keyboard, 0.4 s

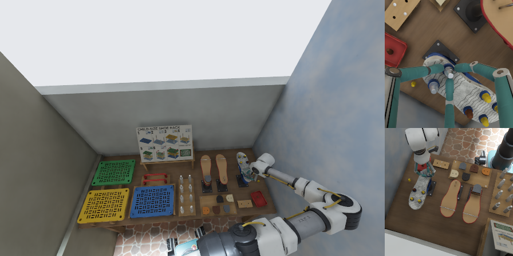R 409 1083 464, -10 99 13, -28 -15 95, 22, tips 0 -17 199, 15 9 199, -14 10 199. Base. Camera 2033, 0 75 66, 100 1 0

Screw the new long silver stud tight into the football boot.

> a1 r2 i2 q29 l4 z4 thumb 0 -2 0 index 2 0 0 middle -1 0 0
